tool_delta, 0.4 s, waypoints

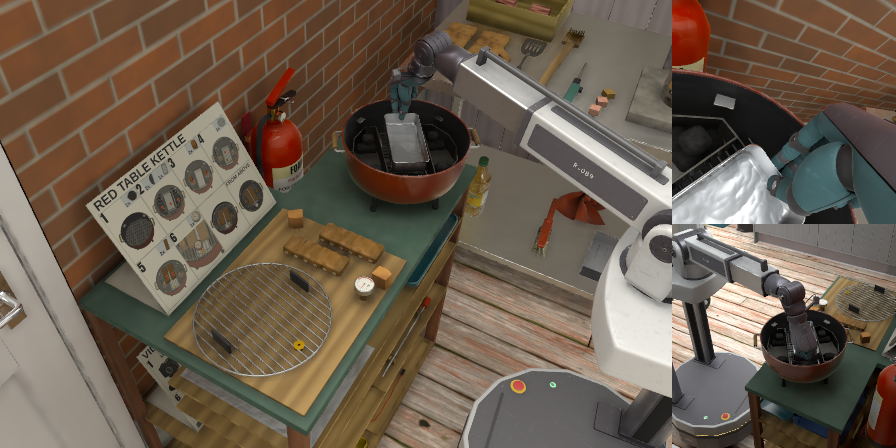R 177 928 1316, 3 98 -21, -39 20 90, 0, tips 16 42 122, 23 60 122, 7 54 123, -8 29 64, -17 31 56. Base. Camera 1981, 1 71 70, 100 -1 0

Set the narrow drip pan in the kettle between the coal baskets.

R497505532500500501500t497509496i499498499m499495497r500500499l500500501
